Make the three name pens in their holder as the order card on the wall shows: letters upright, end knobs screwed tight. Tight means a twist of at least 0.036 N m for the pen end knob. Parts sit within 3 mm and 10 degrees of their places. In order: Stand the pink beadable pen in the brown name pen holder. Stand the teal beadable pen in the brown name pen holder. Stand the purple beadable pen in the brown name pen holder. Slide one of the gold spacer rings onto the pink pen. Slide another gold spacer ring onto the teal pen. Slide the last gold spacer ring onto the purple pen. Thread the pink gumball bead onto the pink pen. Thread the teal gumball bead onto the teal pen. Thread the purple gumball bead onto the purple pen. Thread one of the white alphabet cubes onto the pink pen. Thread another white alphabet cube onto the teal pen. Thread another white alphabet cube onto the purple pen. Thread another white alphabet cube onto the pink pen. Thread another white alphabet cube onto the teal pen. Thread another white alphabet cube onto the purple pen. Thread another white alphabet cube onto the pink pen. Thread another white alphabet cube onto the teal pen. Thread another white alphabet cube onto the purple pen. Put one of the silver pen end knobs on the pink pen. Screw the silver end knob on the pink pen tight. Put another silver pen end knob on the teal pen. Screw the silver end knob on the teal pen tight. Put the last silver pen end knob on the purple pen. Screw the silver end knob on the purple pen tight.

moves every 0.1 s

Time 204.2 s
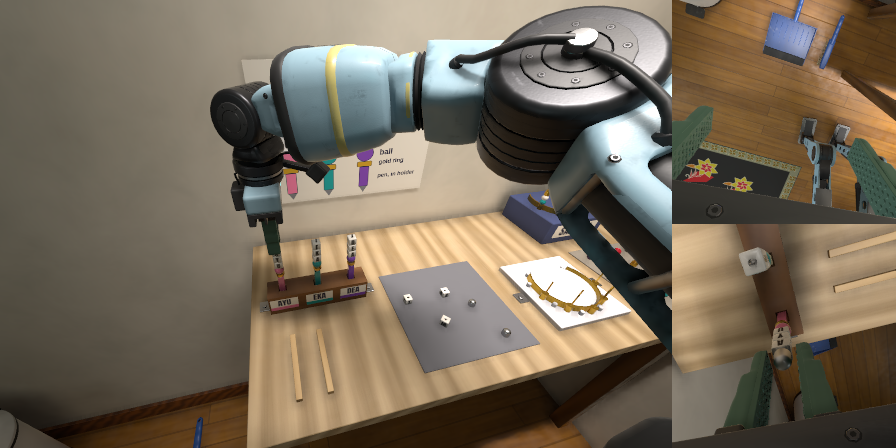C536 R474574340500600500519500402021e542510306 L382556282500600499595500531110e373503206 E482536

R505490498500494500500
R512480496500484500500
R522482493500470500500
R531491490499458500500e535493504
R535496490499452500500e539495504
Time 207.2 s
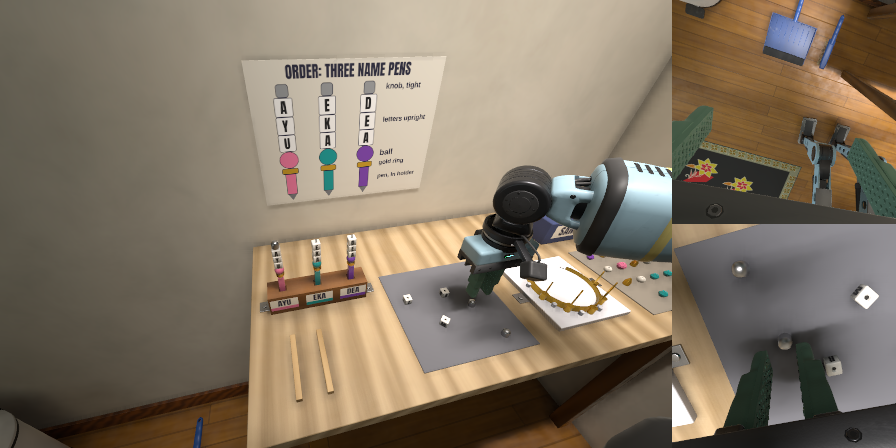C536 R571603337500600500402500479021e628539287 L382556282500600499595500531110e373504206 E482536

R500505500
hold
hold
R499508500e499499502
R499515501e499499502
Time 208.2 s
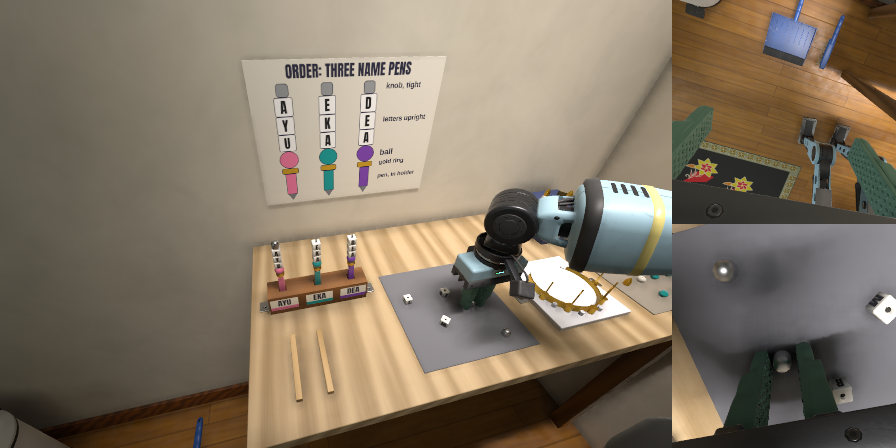C536 R570612337500600500402500478021e627541288 L382556282500600499595500531110e373504206 E482536

hold
hold
R500500500500500500486
hold
hold
hold
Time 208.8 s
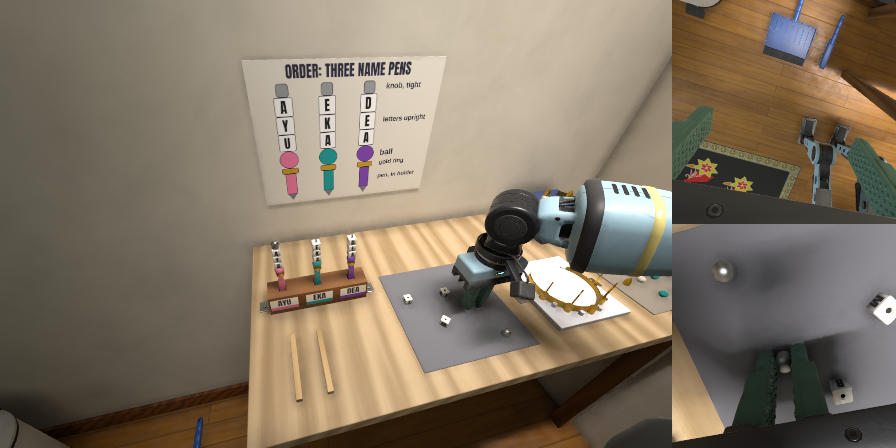C536 R570612337500600501402500478013e627541288 L382556282500600499595500531110e373504206 E482536

hold
hold
R500485500500499500500
R497470500499497499500
R483463501499493499500
R467465503500489500500
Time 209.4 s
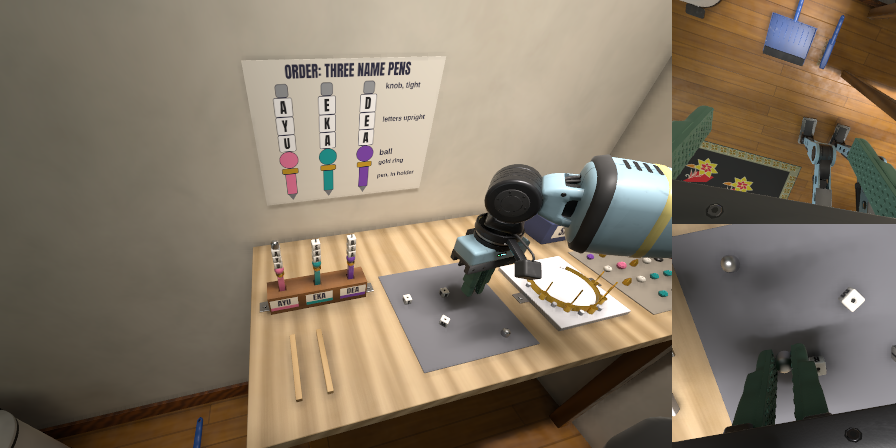C536 R565600338500600500404500471013e626538289 L382556282500600499595500531110e372504206 E482536

R457468504500487500500e474482523
R454471504500486500500e467481526
R453472504500486500500e466482524
R453472503500487500500
R453471504500487500500
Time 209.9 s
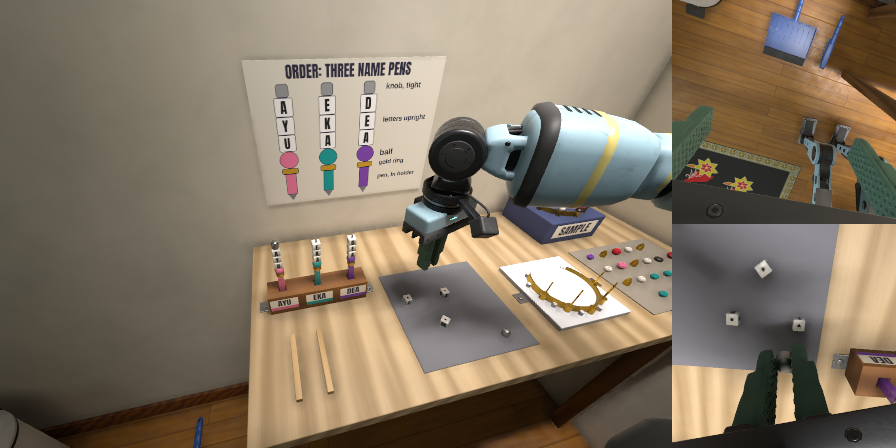C536 R540584340501600500415501448013e609529302 L382556282500600499595500531110e373504206 E482536

R453472504500487500500
R453472504500487501500e460483515
R453472504500487501500
R453472504500486500500
R452474504500486500500
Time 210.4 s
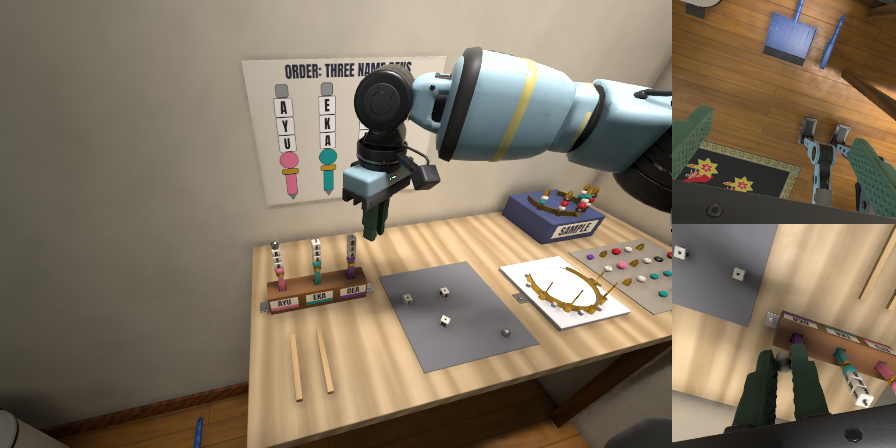C536 R514568342500600500431500428013e587521310 L382556282500600499595500531110e373504206 E482536

R451479504500487500500e451488506
R450485504500487500500e449492504
R457495503500489500500e457498502
R467503502500492501500e468501501
R482507502501496501500
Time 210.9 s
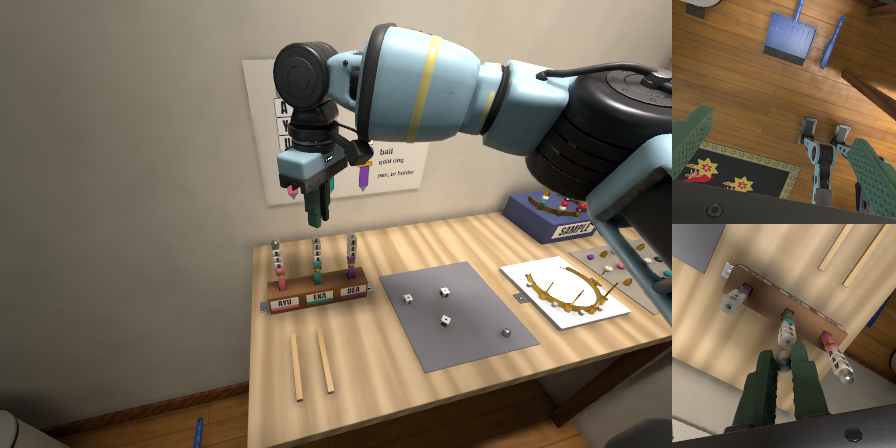C536 R492564344500600500446500416013e563518312 L382556282500600499595500531110e373504206 E482536

R493508501
R499506500500500500500
hold
hold
hold
R500506500
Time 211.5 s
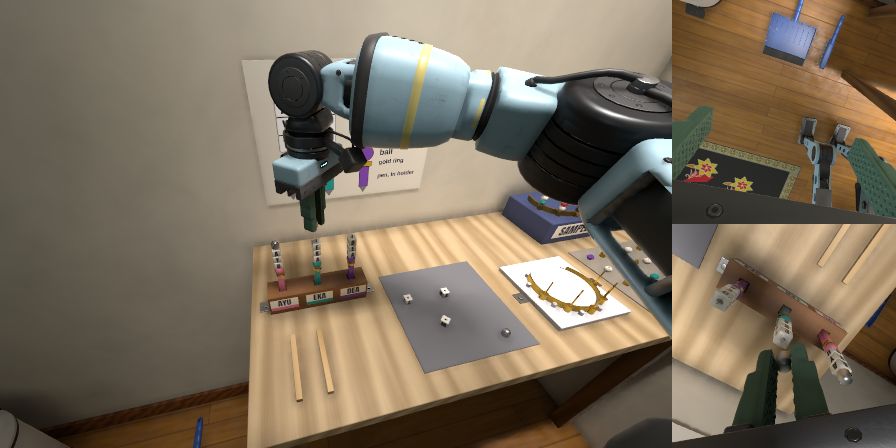C536 R491566344500600500446500416013e561519312 L382556282500600499595500531110e373504206 E482536

R500513500
R500515500
R500513500
R500511500
R500509500
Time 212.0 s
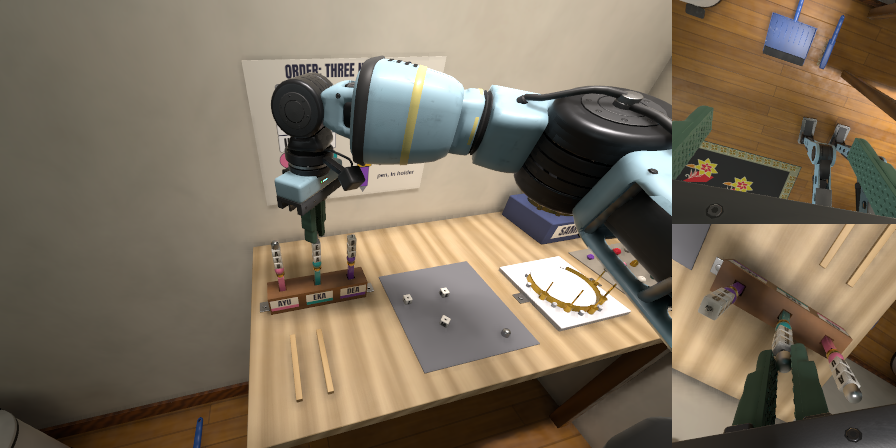C536 R491573344500600500446500416013e562523313 L382556282500600499595500531110e373504206 E482536

R500505500
hold
hold
R500497501
R500490501
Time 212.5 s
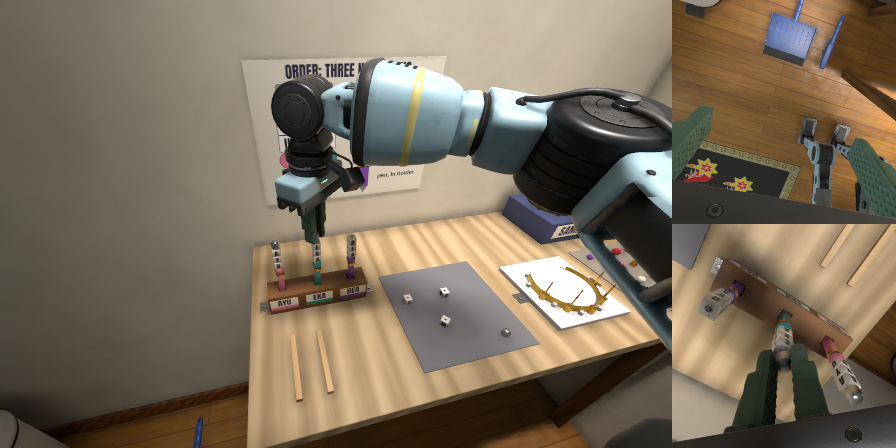C536 R491572344500600500446500416013e562523313 L382556282500600499595500531110e373504206 E482536

R500484500
R500485499
R500489500e498493498
R500493501e499494498
R500496500e499496499
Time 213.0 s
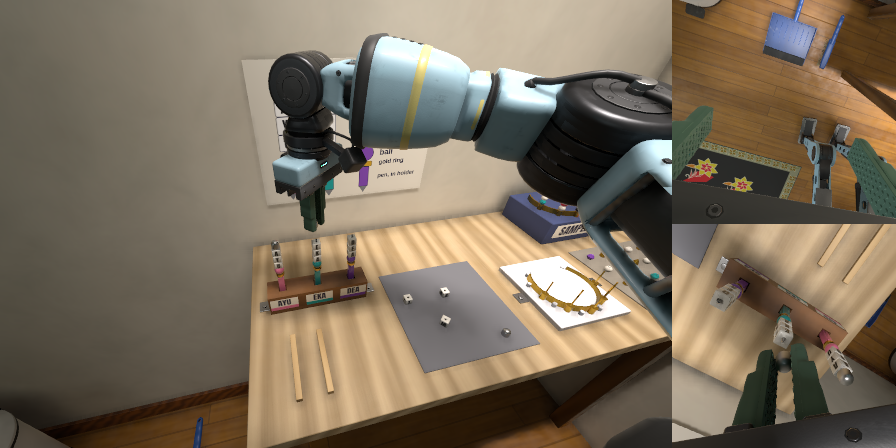C536 R491566344500600500446500416013e561519312 L382556282500600499595500531110e373504206 E482536

hold
hold
hold
R500507500
R500513500
R500515501
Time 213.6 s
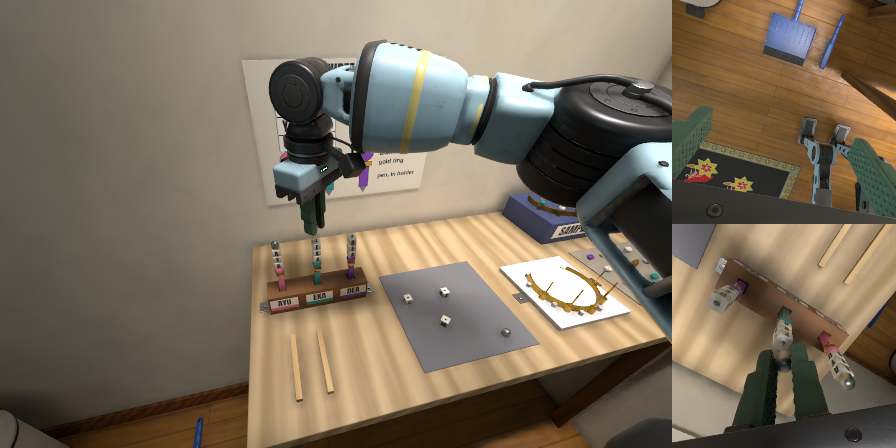C536 R491569344500600500446500416013e561521313 L382556282500600499595500531110e373504206 E482536

R500514501
R500512500
R500509500
R500505500
hold
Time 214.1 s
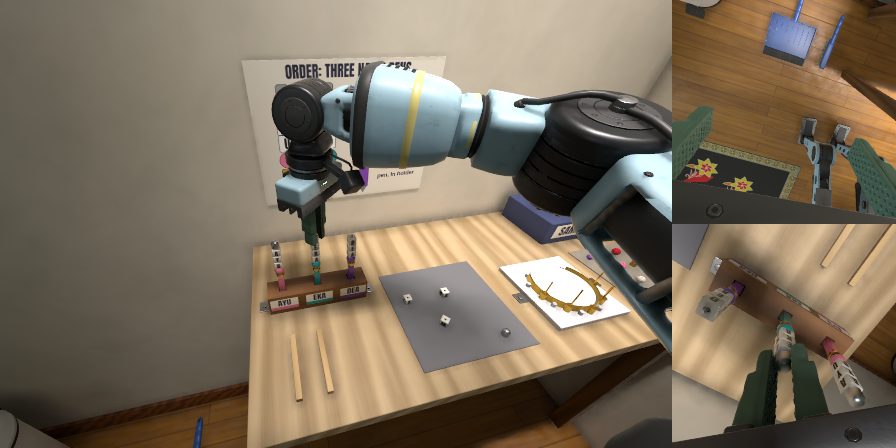C536 R491574344500600500446500416013e562523314 L382556282500600499595500531110e373504206 E482536

hold
R500502500501523500500e501496499
R500502500501547500500
R501502500500557500500e501493498
R501502501500558500500
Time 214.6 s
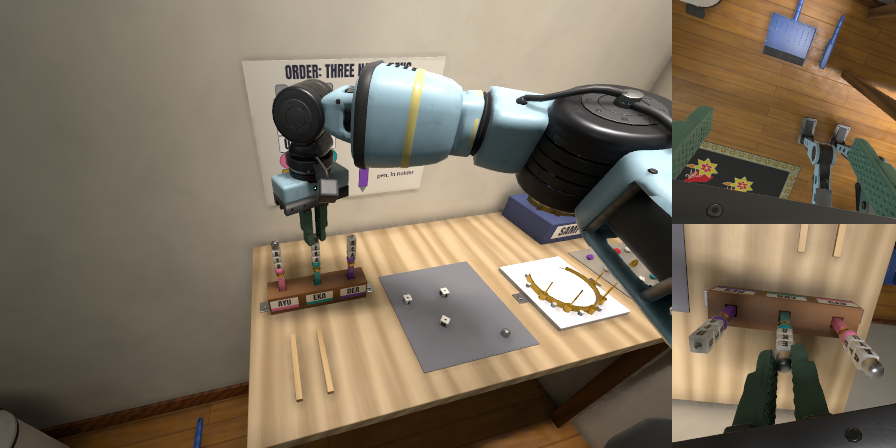C536 R491574344500600500410500456013e562521313 L382556282500600499595500531110e373504206 E482536

R500502501500558500500
R500502500500558499500e497493498
R500502500500557499500
R500502500500557499500e499492497
R500502500500558500500
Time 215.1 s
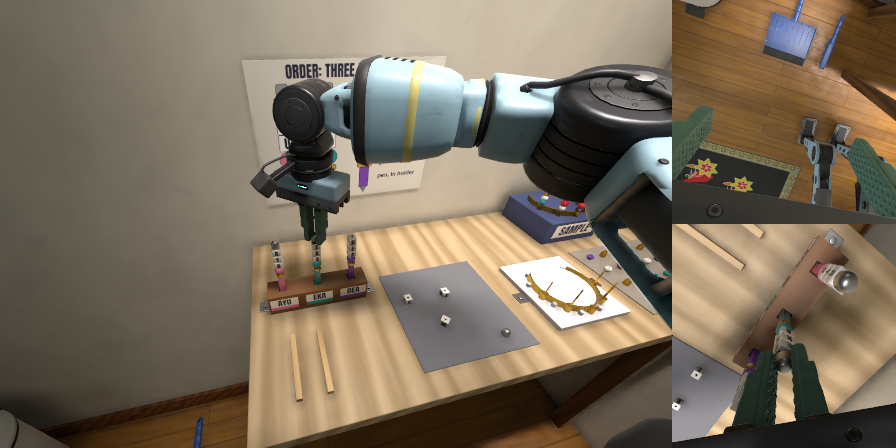C536 R491574344500600500418500558013e561518312 L382556282500600499595500531110e373504206 E482536

R500502500500558500500e498491497
R500502500500558499500
R500502500500558499500
R500502500500558500500e498491497
R501502500500558500500
